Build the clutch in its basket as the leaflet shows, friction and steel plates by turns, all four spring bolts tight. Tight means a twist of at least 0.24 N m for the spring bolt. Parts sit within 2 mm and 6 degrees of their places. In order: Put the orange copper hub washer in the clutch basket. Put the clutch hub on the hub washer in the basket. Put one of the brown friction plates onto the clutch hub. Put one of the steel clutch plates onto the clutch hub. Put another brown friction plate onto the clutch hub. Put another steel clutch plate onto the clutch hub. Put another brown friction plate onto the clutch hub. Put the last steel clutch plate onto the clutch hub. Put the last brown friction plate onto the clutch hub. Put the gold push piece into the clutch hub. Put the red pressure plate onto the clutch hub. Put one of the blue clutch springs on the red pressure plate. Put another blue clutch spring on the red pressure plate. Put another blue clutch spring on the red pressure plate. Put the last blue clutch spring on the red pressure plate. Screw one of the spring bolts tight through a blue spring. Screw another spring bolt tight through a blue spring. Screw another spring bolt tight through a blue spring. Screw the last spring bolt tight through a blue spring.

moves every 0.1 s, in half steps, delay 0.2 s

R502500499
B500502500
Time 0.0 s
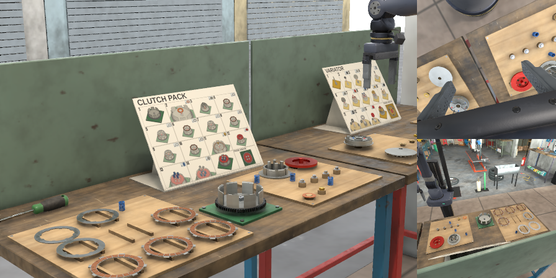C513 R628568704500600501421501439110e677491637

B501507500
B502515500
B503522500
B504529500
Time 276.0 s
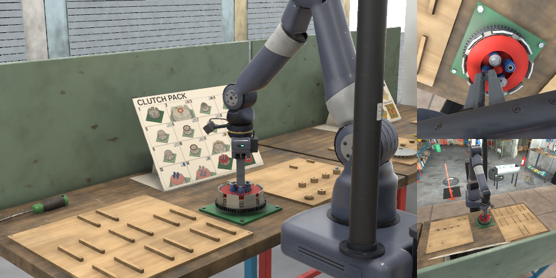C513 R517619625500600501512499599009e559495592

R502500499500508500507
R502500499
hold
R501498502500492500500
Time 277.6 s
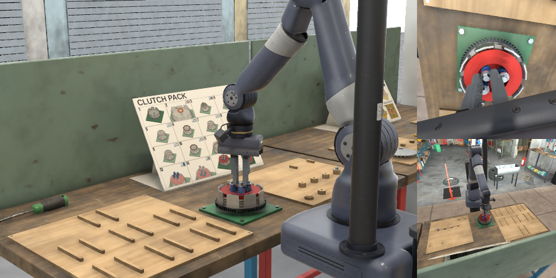C513 R517620625500600501401500516016e559495592

R502500499500394500500
R502500499500394500500
R500500500500392500500
R500498500500394500500
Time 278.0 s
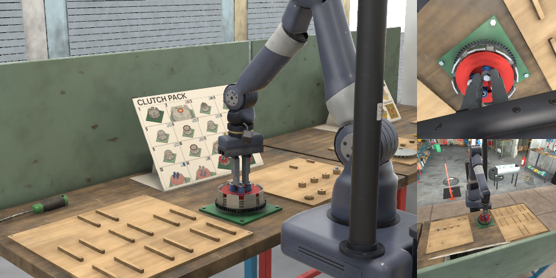C513 R518619625499600501414500448016e559495592

R502498499500394500500
R503500501500392500500
R503500501502392499500
R502500499502394499500
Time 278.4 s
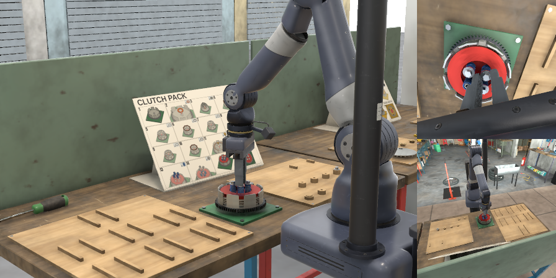C513 R517619625499600500488500401016e559495592

R502498499500394500500
R500498500500392500500
R501500502500392500500
R502500499500394500500
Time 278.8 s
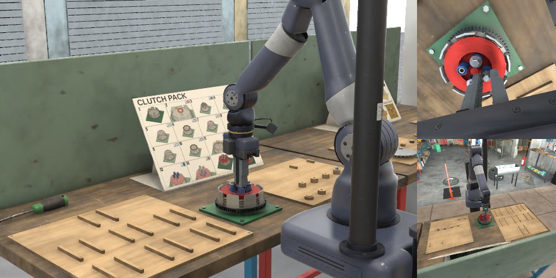C513 R518619625500600501555501416016e559495592

R502500499500392500500
R502498499500400500500
R503498501500436500500
hold
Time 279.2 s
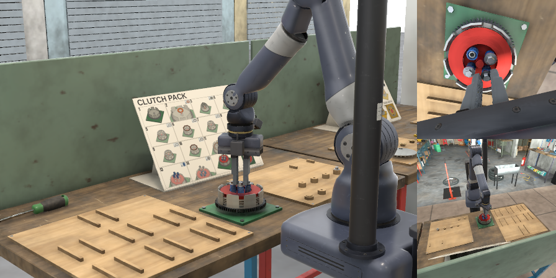C513 R517619625500600500598500481016e559495592

R500500500
R500500500500500500484
hold
hold
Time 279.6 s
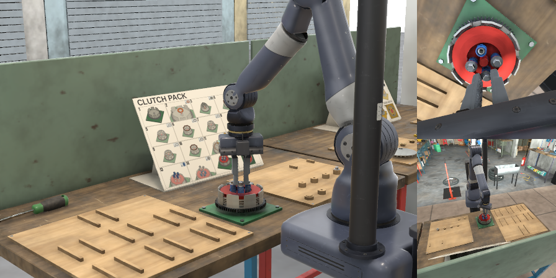C513 R517619625500600500600500510016e559495592

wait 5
R503500501
hold
hold
R503500501500544500500
R503500501500590500500
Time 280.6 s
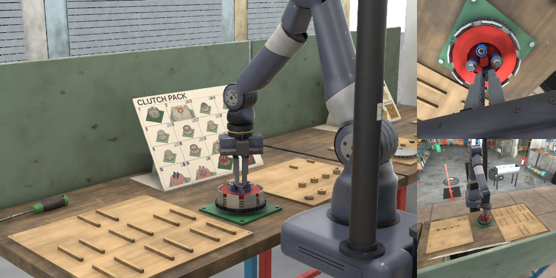C513 R517619625500600500600500510009e559495592

R503500501500606500500
R503500501500604500500
R503500501500606500500
R503500501500608500500
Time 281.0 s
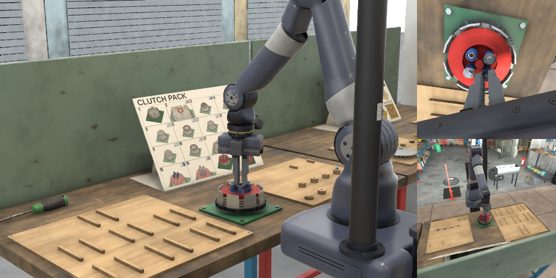C513 R518619625500600500587501450009e559495592

R503500501500608500500
R503500501500606500500
R503500501500608500500
R503500501500608500500
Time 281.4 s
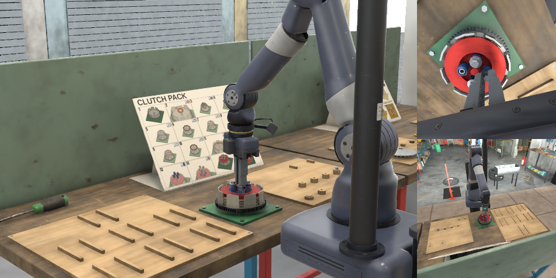C513 R518619625499600500534501406009e559495592

R503500501500606500500
R503500501500606500500
R503500501500606500500
R503500501500608500500
